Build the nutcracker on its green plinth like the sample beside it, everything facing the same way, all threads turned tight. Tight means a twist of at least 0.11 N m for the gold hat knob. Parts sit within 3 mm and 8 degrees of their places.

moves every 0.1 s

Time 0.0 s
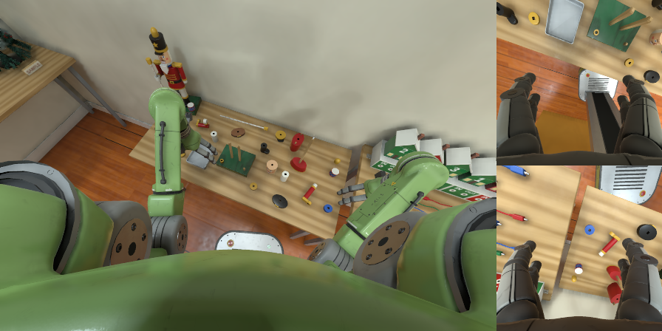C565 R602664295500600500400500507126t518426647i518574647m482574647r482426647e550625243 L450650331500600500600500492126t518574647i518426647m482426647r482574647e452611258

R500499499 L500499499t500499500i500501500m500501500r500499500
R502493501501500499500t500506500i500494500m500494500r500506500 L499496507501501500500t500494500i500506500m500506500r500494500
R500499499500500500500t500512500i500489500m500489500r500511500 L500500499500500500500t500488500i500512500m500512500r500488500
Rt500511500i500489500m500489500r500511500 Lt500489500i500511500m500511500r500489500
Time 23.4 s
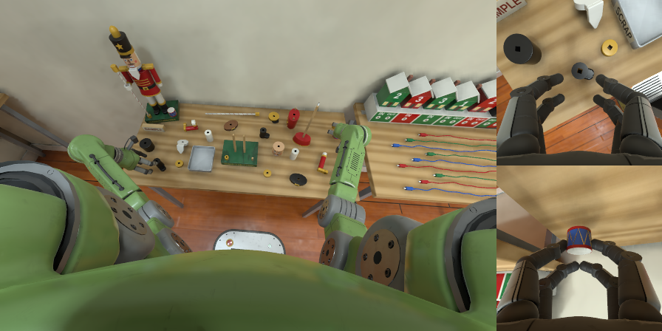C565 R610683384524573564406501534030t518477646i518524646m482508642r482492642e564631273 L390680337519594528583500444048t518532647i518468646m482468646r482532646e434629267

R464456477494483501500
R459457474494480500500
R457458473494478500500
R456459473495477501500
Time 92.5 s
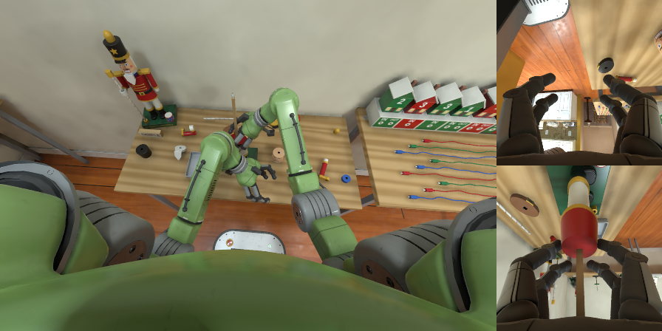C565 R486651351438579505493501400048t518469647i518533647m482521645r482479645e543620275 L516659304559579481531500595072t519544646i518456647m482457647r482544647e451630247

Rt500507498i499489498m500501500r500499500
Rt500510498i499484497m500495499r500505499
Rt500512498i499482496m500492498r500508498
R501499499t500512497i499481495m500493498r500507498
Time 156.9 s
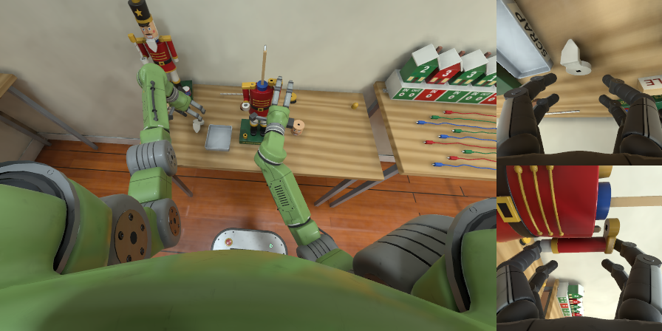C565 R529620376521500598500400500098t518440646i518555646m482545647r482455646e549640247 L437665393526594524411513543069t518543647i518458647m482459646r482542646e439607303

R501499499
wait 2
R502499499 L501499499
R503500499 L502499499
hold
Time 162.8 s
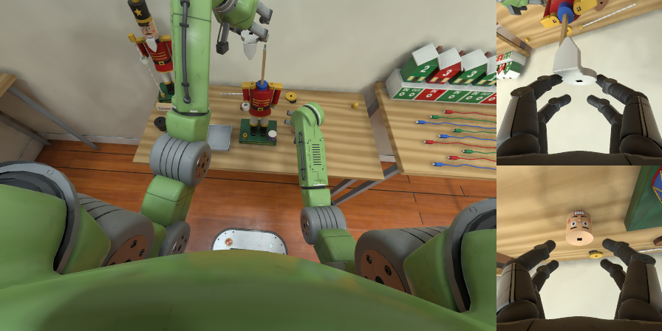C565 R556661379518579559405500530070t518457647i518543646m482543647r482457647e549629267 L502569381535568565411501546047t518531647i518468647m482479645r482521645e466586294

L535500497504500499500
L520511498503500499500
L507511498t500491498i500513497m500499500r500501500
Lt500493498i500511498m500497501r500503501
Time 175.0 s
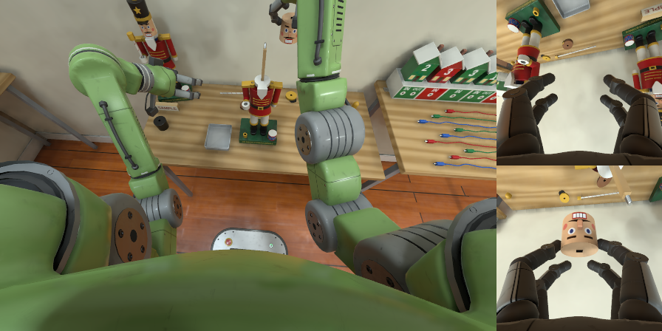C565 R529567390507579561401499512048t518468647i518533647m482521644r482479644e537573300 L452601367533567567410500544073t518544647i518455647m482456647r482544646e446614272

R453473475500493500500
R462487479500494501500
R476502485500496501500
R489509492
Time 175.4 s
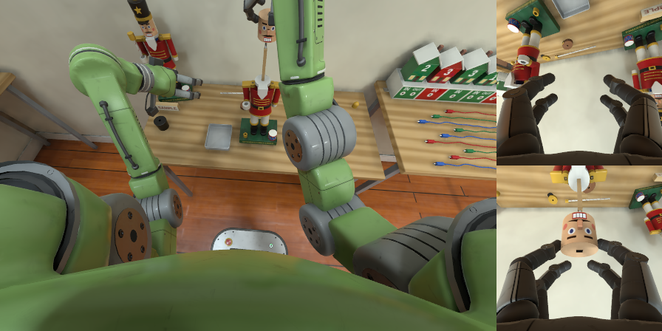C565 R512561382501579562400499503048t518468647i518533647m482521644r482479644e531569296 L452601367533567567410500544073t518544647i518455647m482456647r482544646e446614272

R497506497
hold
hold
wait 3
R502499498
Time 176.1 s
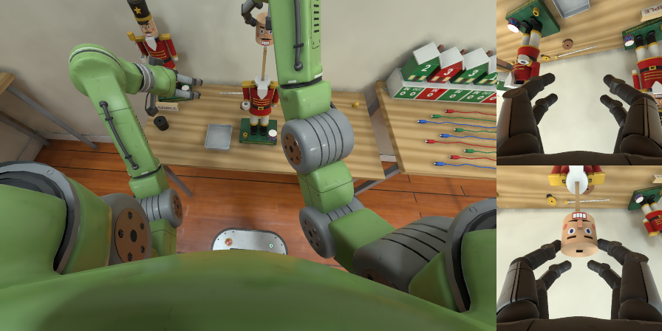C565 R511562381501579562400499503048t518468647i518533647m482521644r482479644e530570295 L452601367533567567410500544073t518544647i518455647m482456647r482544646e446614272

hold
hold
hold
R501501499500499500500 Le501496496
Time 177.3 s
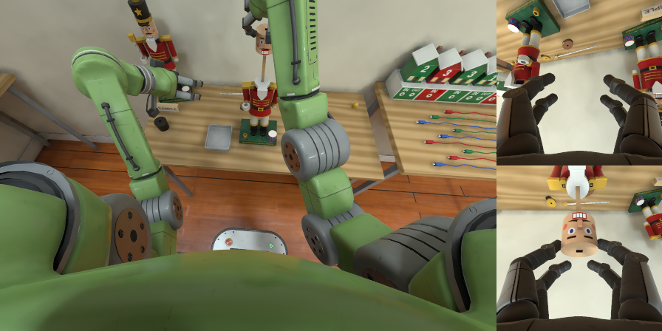C565 R512569381501579562400499502048t518468647i518533647m482521644r482479644e531576294 L452603367533567567410500544073t518544647i518455647m482456647r482544646e446614271

R501506498
R501507499
R501509499500499500500
R501513499500498500500
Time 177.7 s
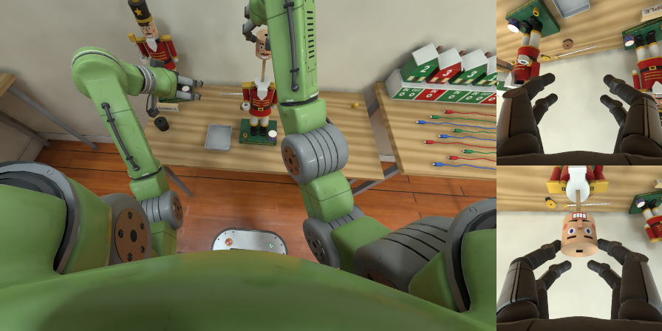C565 R512572381500579562400499502048t518468647i518533647m482521644r482479644e531578293 L452603367533567567410500544073t518544647i518455647m482456647r482544646e446614271

R501519498500497500500
R501526498
R501531499500498500500
R500534499
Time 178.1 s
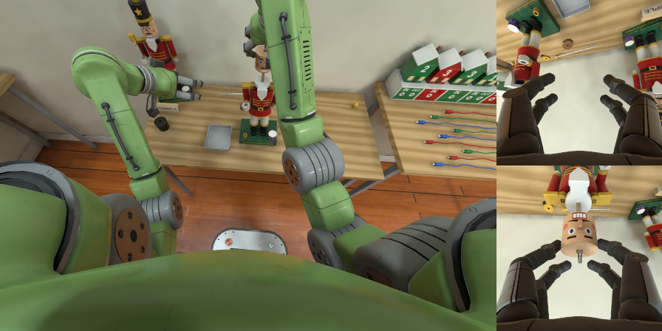C565 R512584382498579562400499498048t518468647i518533647m482521644r482479644e533586291 L452603367533567567410500544073t518544647i518455647m482456647r482544646e446614271

R500533499
R501525498
R501516498
R501508499
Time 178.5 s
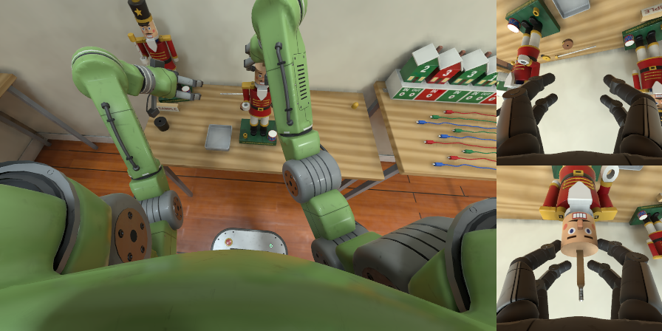C565 R512594381498579562400499498048t518468647i518533647m482521644r482479644e534594288 L452603367533567567410500544073t518544647i518455647m482456647r482544646e446614271

R500504499
R501503499
R501503499
hold
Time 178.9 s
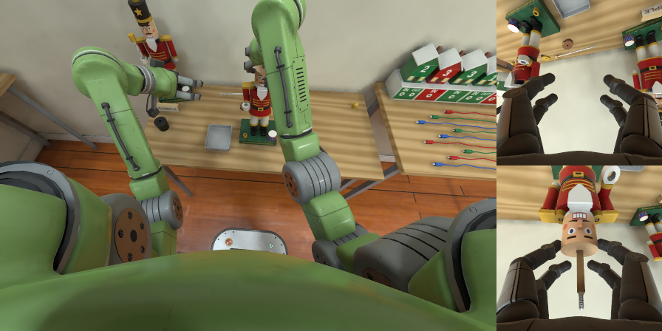C565 R512595382498579561400499498048t518468647i518533647m482521644r482479644e534595287 L452603367533567567410500544073t518544647i518455647m482456647r482544646e446614271

hold
Rt500506499i500490498m500501500 L500494492
R500498499t500502500i500497500m500501500 L500488484
Rt500499500i500501500r500499500 L499481475e500494491
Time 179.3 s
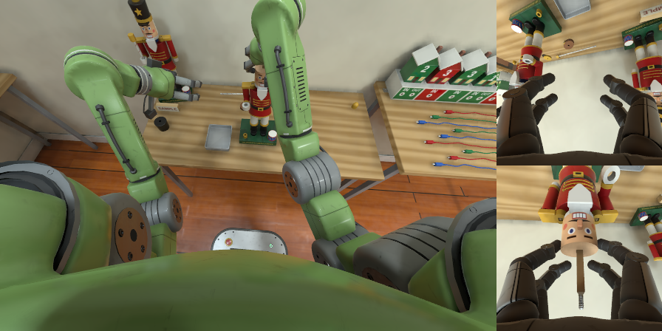C565 R512595382498579561400499498050t518467647i518534647m482521644r482479644e534595287 L452600363533566567410500544073t518544647i518455647m482456647r482544646e447613269

R501499498t500499500i500501500m500501500r500498500 L498477469e500495492
Rt500498500i500502500m500502500r500497500e500500500 L498475467e498496495
Rt500498500i500502500m500503500r500497500 L499477469e498495496
Rt500495500i500505500m500508501r500492501 L499481475e498494497
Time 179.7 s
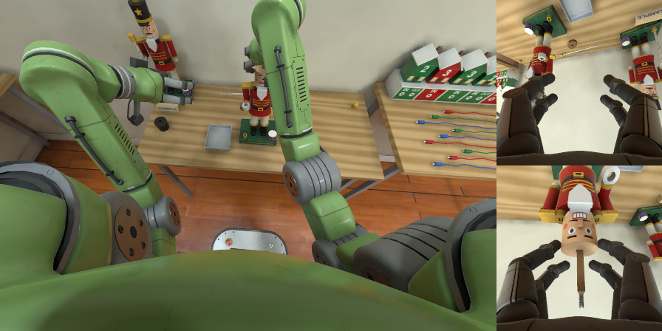C565 R512595382498579561400499498055t518465647i518536647m482524644r482476644e534595287 L451590350533566568410500543073t518544647i518455647m482456647r482544646e446612267

R500499497t500494500i500506500m500514502r500486502 L499487482e498495498
R501495488t500496500i500504500m500514502r500487502 L500493490e498497500
R501490476t500501500i500499500m500508501r500493501 Le499498501
R503488460t500496499i500503499m500508500r500492500
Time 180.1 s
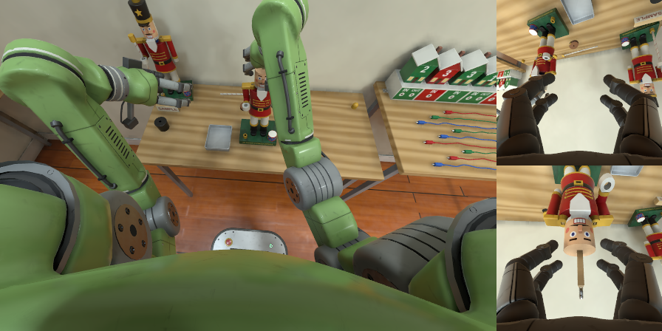C565 R512593375498579562400499498062t518461647i518540647m482537646r482463646e534595284 L450588347533566567410500544073t518544647i518455647m482456647r482544646e446611266

R507492449t500494499i500505499m500508500r500492500
R515510451t500494500i500505500
R523531460
R528548474498500499500r500498500
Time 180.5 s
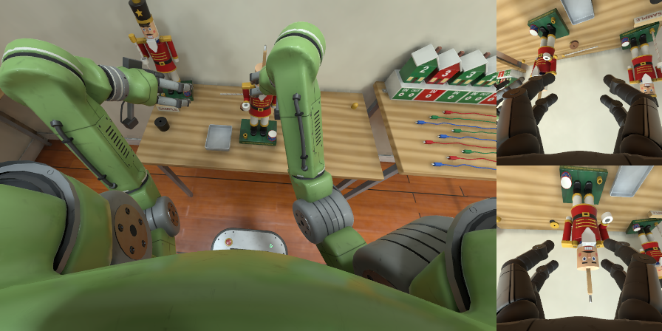C565 R519600357498578562400499498074t518455647i518545647m482544646r482456646e540603270 L450588347533566567410500544073t518544647i518455647m482456647r482544646e446611266

R532555487498499499500
R535556499498499500500
R538553505
R537551511499500500500 L500499499
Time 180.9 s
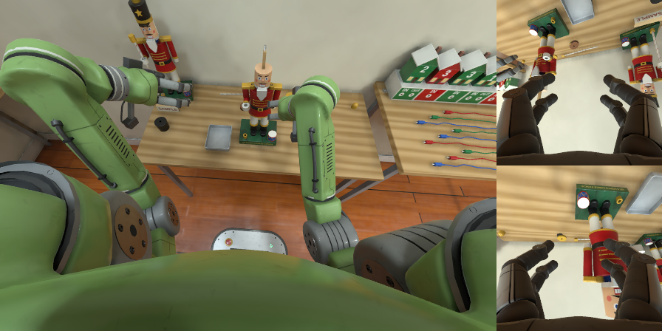C565 R533623357497580560400499496074t518455647i518545647m482544646r482455646e547615258 L450588347533567567410500544073t518544647i518455647m482456647r482544646e446611266

R534553515499499499500
R530552521
R528551526
R524547528500500499500
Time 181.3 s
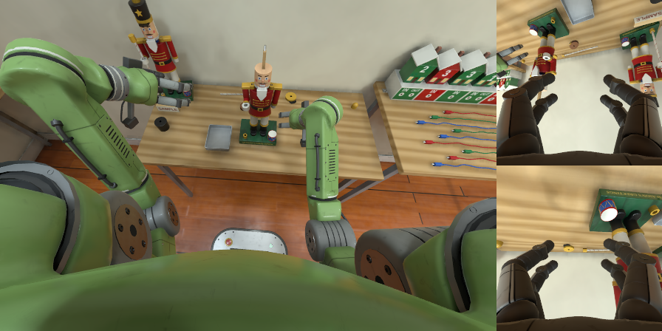C565 R545645367497581559400499495074t518455647i518545647m482544646r482455646e550623258 L450588347533567567410500544073t518544647i518455647m482456647r482544646e446611266

R521542528
R516532523500500500500
R511522516500500500500
R506510508
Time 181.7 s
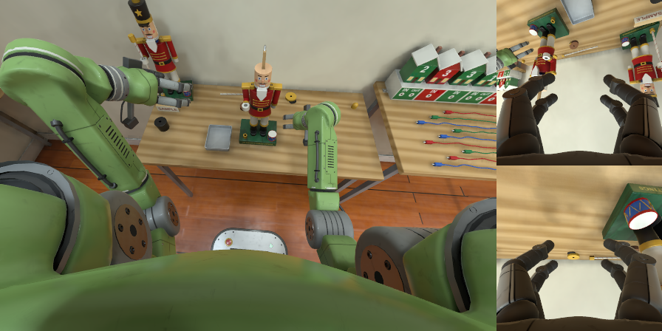C565 R551658376497581558400500495074t518455647i518545647m482544646r482455646e551626264 L450588347533567567410500544073t518544647i518455647m482456647r482544646e446611266

R502502502
hold
hold
hold
R500500500
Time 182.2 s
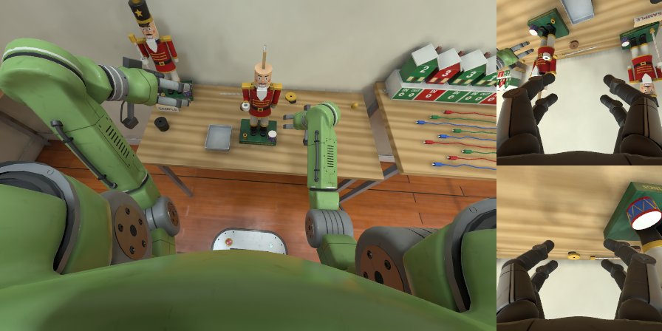C565 R552658376497581559400500495074t518455647i518545647m482544646r482455646e551626265 L450588347533567567410500544073t518544647i518455647m482456647r482544646e446611266

B503500500
B512500500
B525500500
B538500500
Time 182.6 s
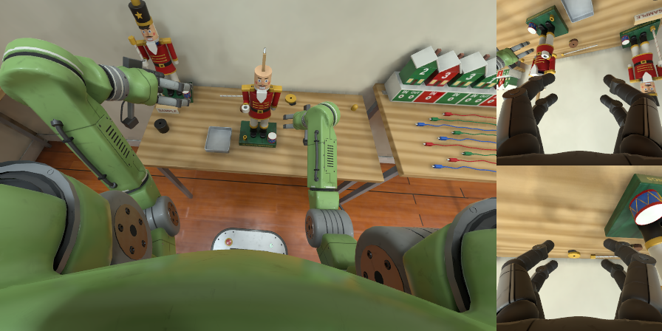C564 R552657378497581559400500495074t518455647i518545647m482544646r482455646e551626267 L450587348533566568410500544073t518544647i518455647m482456647r482544646e446611269

B548500500
B553500500
B553499500
B550499500
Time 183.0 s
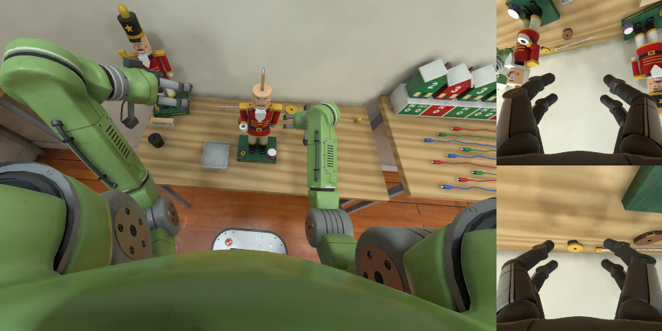C565 R552658376497581558400500495074t518455647i518545647m482544646r482455646e551626264 L450588347533567567410501544073t518544647i518455647m482456647r482544646e446611265

B542500500
R500497496 B531500500
B519500500
hold
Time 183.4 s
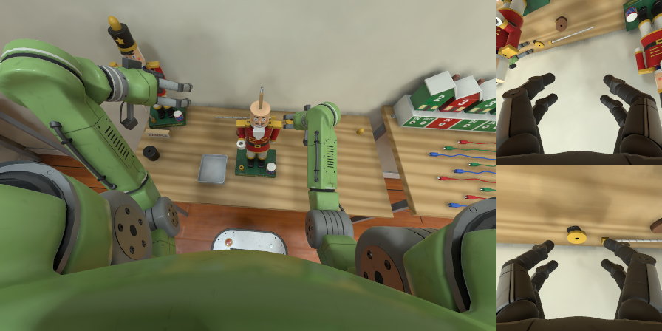C565 R551658375497581558400500495074t518455647i518545647m482544646r482455646e551626262 L450588346533567567410500544073t518544647i518455647m482456647r482544646e446610264

hold
hold
hold
hold
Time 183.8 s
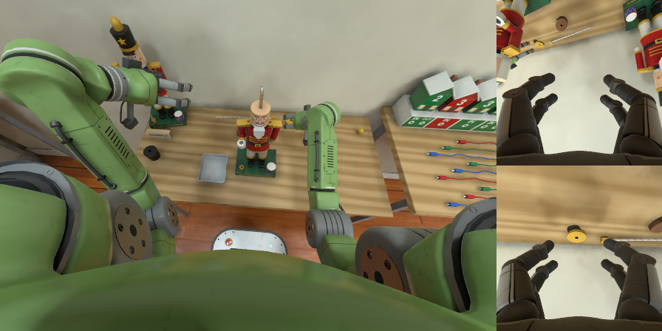C565 R552657377497581559400500495074t518455647i518545647m482544646r482455646e551626266 L450588347533566567410500544073t518544647i518455647m482456647r482544646e446611267

hold
hold
hold
hold
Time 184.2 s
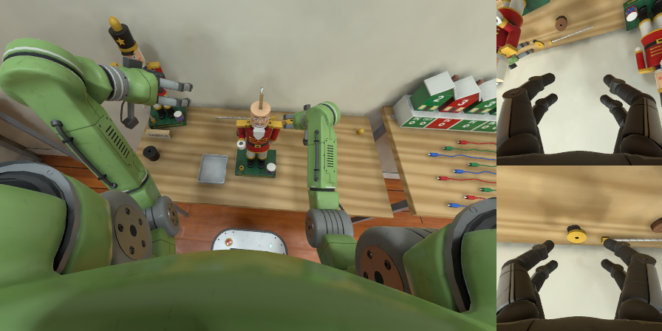C565 R552658376497581559400500495074t518455647i518545647m482544646r482455646e551626264 L450588347533567567410500544073t518544647i518455647m482456647r482544646e446611266

R501504509 L501504499497496496500
R502511522e501498510 L501510501493491492500e500504502
R503518534e502496530 L501516503489487487500e501503500
R503523538e502498534 L502519504486483484500
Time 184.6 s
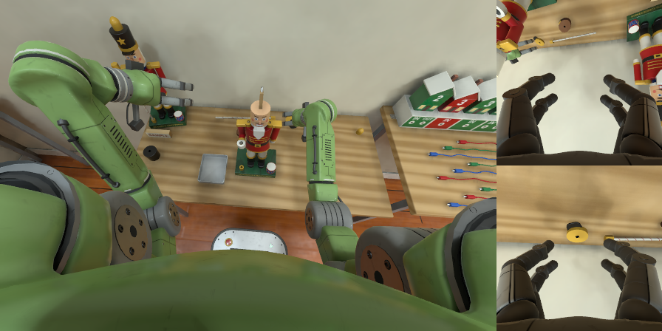C565 R552662385497581559400500495074t518455647i518545647m482544646r482455646e552624272 L451592348533569565406514533073t518544647i518455647m482456647r482544646e446611266

R502521531 L503519503484480483500
R501518519 L503519501484479483500
R501509508 L502518501484478483500
R500503502 L502519501483477483500
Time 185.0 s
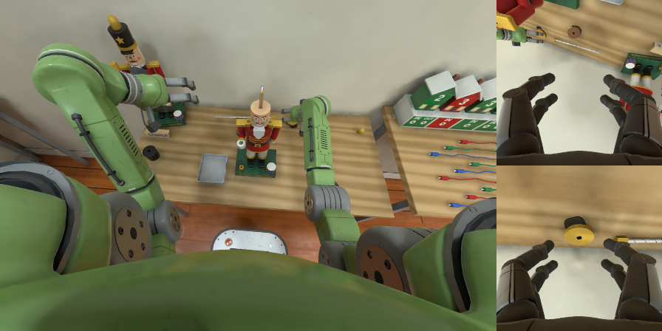C565 R553669394497581558400500495074t518455647i518545647m482544646r482455646e552623280 L451599349532575558409541498073t518544647i518455647m482456647r482544646e448609263

L503519502483477484500
L504518503483477485500
L505516504484476486500
L506516503484476486500
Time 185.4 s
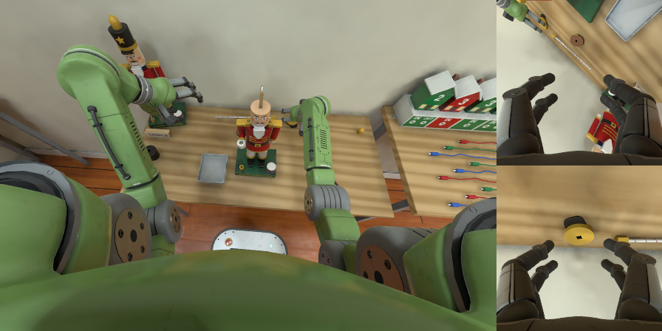C565 R553669394497581559400500495074t518455647i518545647m482544646r482455646e552623280 L453607350532581549427554458073t518544647i518455647m482456647r482544646e448608264

L505516502483475487500
L505516502483475488500
L504516502483475489500
R500499499 L502516501484474489500
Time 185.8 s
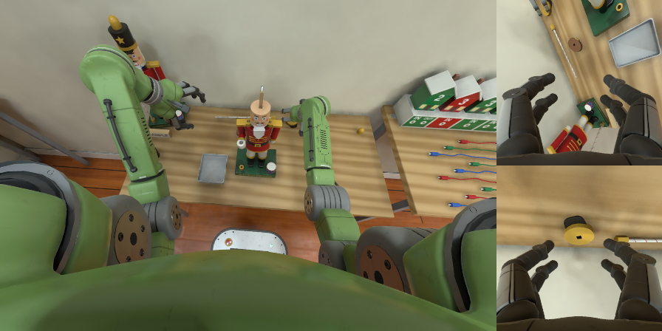C565 R553669394497581559400500495074t518455647i518545647m482544646r482455646e552623280 L455615352531587540459550424073t518544647i518455647m482456647r482544646e449607266

L501516501484473490500
L501517501483473491500
L500517500483473492500
L500517500484473493500
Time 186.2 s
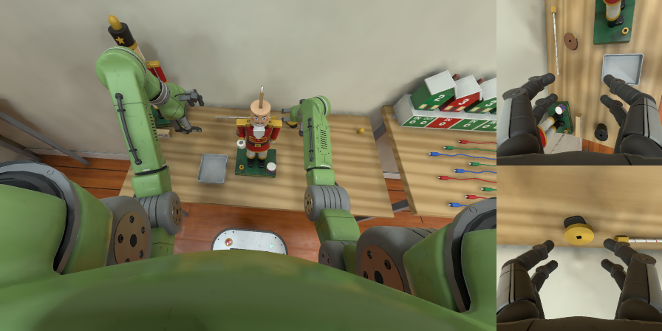C565 R553669394497581559400500495074t518455647i518545647m482544646r482455646e552623280 L455622352529591530499531405073t518544647i518455647m482456647r482544646e449606269

L500516500484472494500
L500516500484472495500
L499516500484472496500
L499517500484472497500
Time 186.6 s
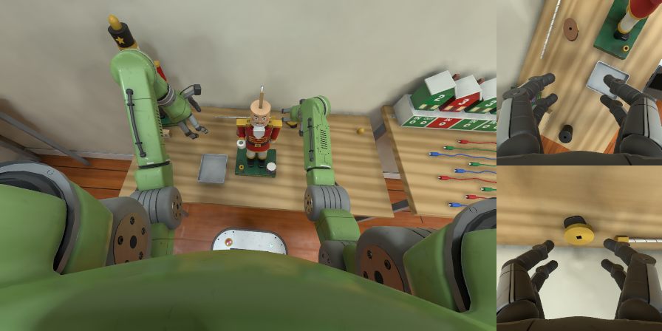C565 R553669394497581559400500495074t518455647i518545647m482544646r482455646e552623280 L455630352526595519539508408073t518544647i518455647m482456647r482544646e449605272

L499517500485471498500
L499517500485471499500
L499517499485471500500
L499518500485471501500
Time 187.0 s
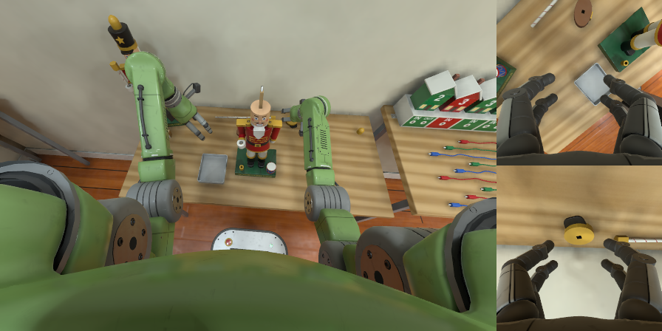C565 R553669394497581559400500495074t518455647i518545647m482544646r482455646e552623280 L454636352523597509569490429073t518544647i518455647m482456647r482544646e449603276

L499518500486471502500
L499518500487471503500
L498519500487471504500
L498520500487471505500
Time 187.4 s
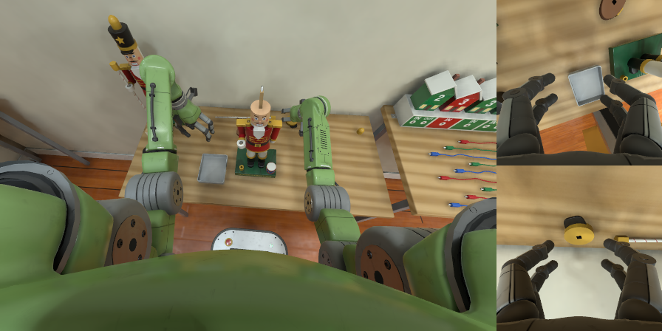C565 R553669394497581559400500495074t518455647i518545647m482544646r482455646e552623280 L454645352518598495594481472073t518544647i518455647m482456647r482544646e449600280

L499520500487470507500
L499520501488471508500
L499521501489473508500
L499520501490475508500
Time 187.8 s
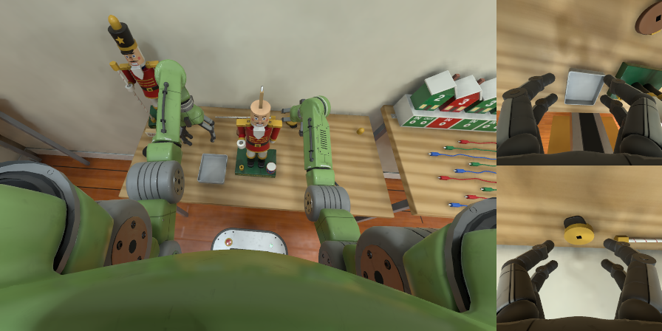C565 R553669394497581559400500495074t518455647i518545647m482544646r482455646e552623280 L453654352512598484598490516073t518544647i518455647m482456647r482544646e450598286

L500516500492480507500
L500512500495485505500
L499506499498492503500
hold
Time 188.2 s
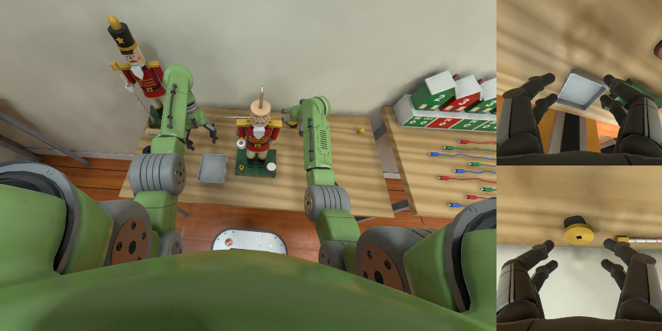C565 R553669394497581559400500495074t518455647i518545647m482544646r482455646e552623280 L453660352510597477593500537073t518544647i518455647m482456647r482544646e450597289

L500499499
hold
hold
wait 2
R499500500
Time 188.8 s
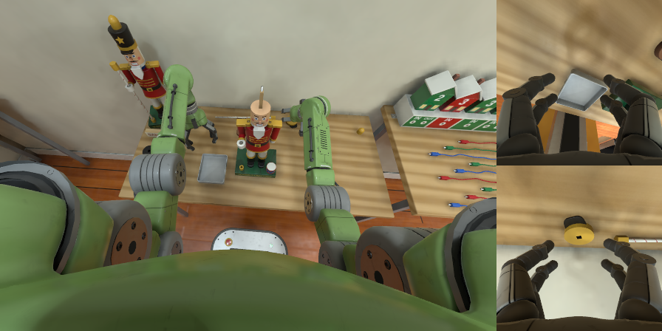C565 R553669394497581559400500495074t518455647i518545647m482544646r482455646e552623280 L453660352509597477593500538073t518544647i518455647m482456647r482544646e450597289

hold
L500499499
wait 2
R500504503
R500510507500499500500
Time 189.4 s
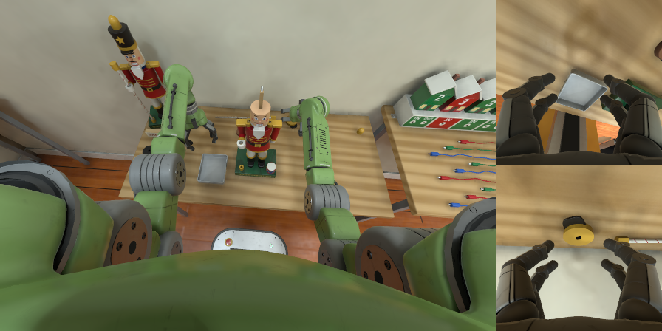C565 R552671395497581559400500495074t518455647i518545647m482544646r482455646e552623281 L453660353509597477593500538073t518544647i518455647m482456647r482544646e450597289

R500514510
R501516510t500503500i500498500m500497500r500503500
R500513509t500508500i500492500m500491500r500509500
R500509506t500512500i500488500m500488500r500512500
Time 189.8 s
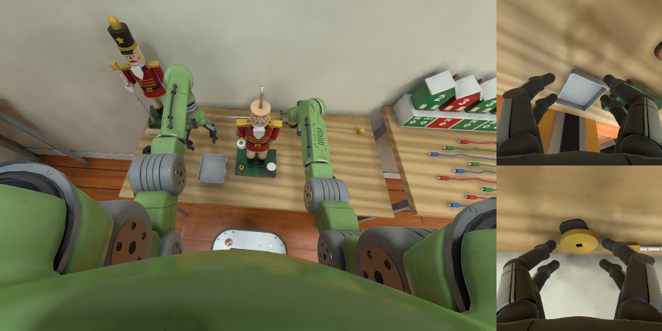C565 R552677399496581558400500494064t518460647i518541647m482539646r482460646e552623285 L453660352509597477593500538073t518544647i518455647m482456647r482544646e450597289

R500504503t500511500i500488500m500489500r500511500
Rt500503500i500495500m500495500r500505500
Rt500506498i500489498m500491498r500509498
Rt500509498i500484497m500488497r500512497
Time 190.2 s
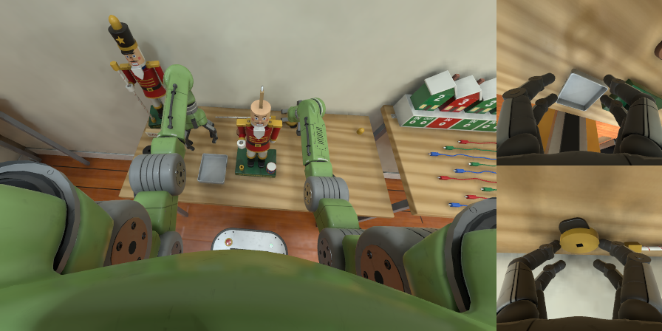C565 R552677400496581559400499494053t518466646i518536647m482529645r482471645e552623286 L453660353509597477593500538073t518544647i518455647m482456647r482544646e450597290

Ri500485497
Rt500511498i500483497m500491499r500509499
Ri500482497
R501499498i500483497m500497500r500503500
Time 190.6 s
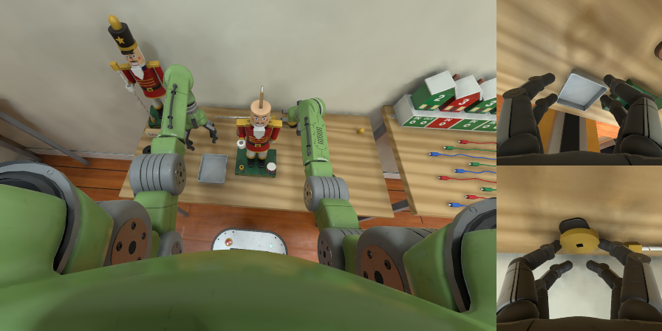C565 R552677400496581559400499494052t518467646i518536646m482518644r482481644e552623286 L453660353509597477593500538073t518544647i518455647m482456647r482544646e450597289

R500490497t500509499i500486498m500502501r500498501
R500478494t500507499i500489498m500505501r500495501
R499465484500502500500t500505499i500491499m500507501r500493501
R499458472500505500500i500492499m500507501r500493501
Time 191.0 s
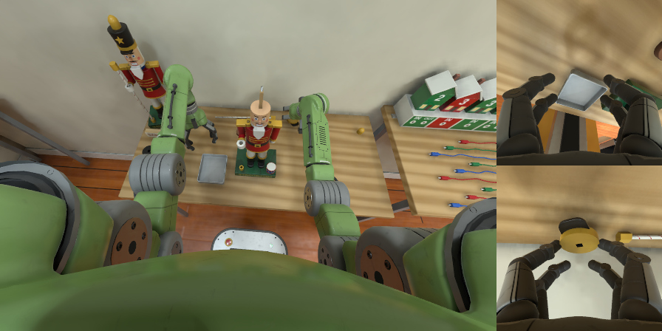C565 R552670397497581559400500495053t518466647i518535646m482522645r482478645e552622283 L453660352509597477593500538073t518544647i518455647m482456647r482544646e450597289

R499456462500507500500t500504499i500493499m500505501r500495501
R498456455499507500500t500508499i500489499m500499500r500501500
R498457452499507500500t500511498i500484497m500492498r500508498
R498458453499508500500t500512498i500483497
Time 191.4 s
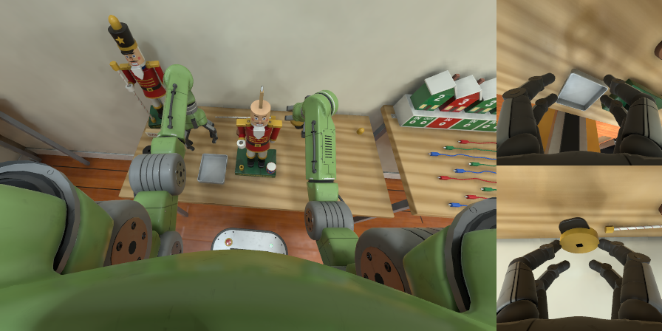C565 R552651380503581559400500505052t518467647i518535647m482523645r482476645e550622269 L453660353509597477593500538073t518544647i518455647m482456647r482544646e450597290

R498458452499508500500
R498458452499508500500t500509498i500486497m500500501r500500501
R498458452499509500500t500507499i500488499m500504502r500496502
R498458452499509500500t500505499i500491499m500506502r500494502
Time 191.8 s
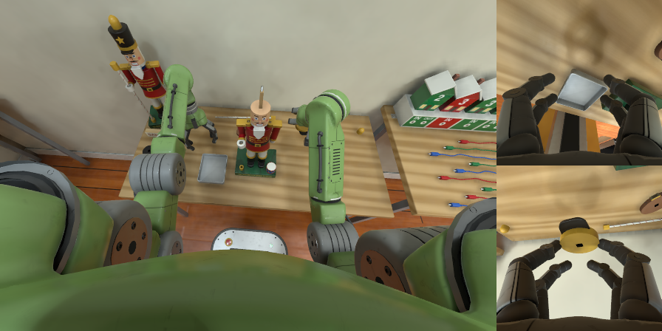C565 R551632358511581558402500519053t518467647i518536647m482521645r482479645e550619256 L453660353509597477593500538073t518544647i518455647m482456647r482544646e450597290

R497458452500508500500t500504499i500492499m500506501r500493501
R496458452500507500500i500493499m500506501r500494501
R495460456499507500500m500503500r500497500
R495464461499506500500t500508499i500488498m500497499r500503499
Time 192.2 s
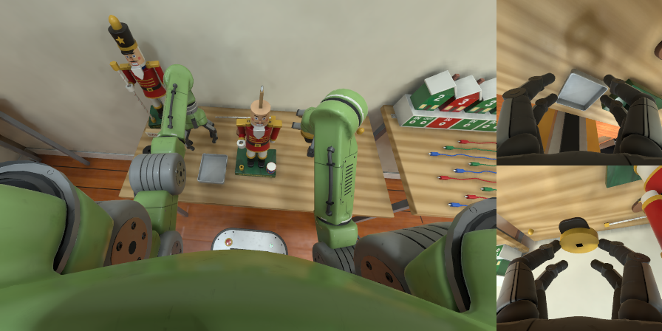C565 R550615340517581557404500528053t518466646i518536647m482526646r482473646e550613245 L453660353509597477593500538073t518544647i518455647m482456647r482544646e450597290

R495472470499504500500t500511498i500484497m500491498r500509498
R496480478499503500500t500512498i500483497r500509498 Le500508500
R497489488t500511498
R499496495500501500500t500509498i500486497m500501500r500499500
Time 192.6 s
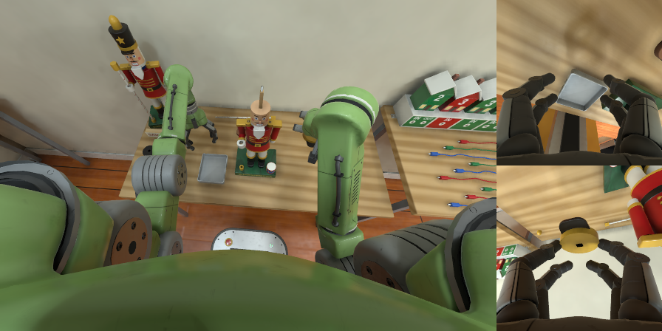C565 R548608332519581556405500532052t518467647i518535647m482518644r482482644e551610243 L453660353509597477593500538073t518544647i518455647m482456647r482544646e450599290

Rt500507499i500489498m500505501r500495501
Rt500505500i500491499m500507502r500493502
Rt500504500i500493499m500507502r500493502
Rm500505501
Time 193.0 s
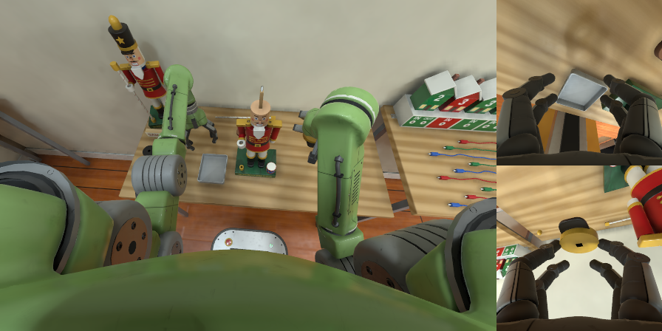C565 R548608332519581556405500532053t518466647i518535647m482525646r482475646e551610242 L453660353509597477593500538073t518544647i518455647m482456647r482544646e450599290

Rt500505499
R499500498t500507499i500491499m500499500r500501500
Rt500508498i500489498m500496499r500504499
Rt500509498i500487498m500494499r500505499
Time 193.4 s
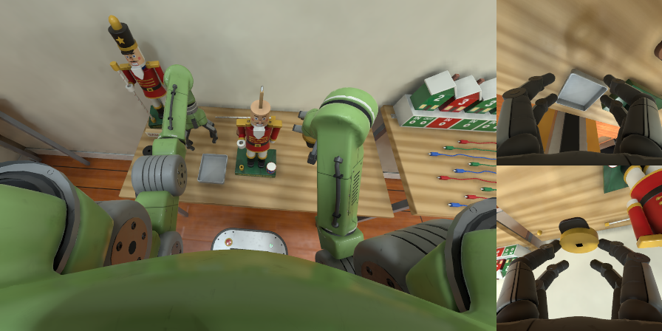C565 R548608332519581556405500532053t518466647i518535647m482525646r482475646e551610242 L453660353509597477593500538073t518544647i518455647m482456647r482544646e450599290

Ri500488498m500496499
Rt500507499m500499500r500501500
R501498499t500505499i500491499m500503500r500497500 L500498499
R501494499t500504499i500493499m500505501r500495501e499495502 L500493499e500494500
R500487499i500494499m500505501r500495501e499489502 L500487499e500487501
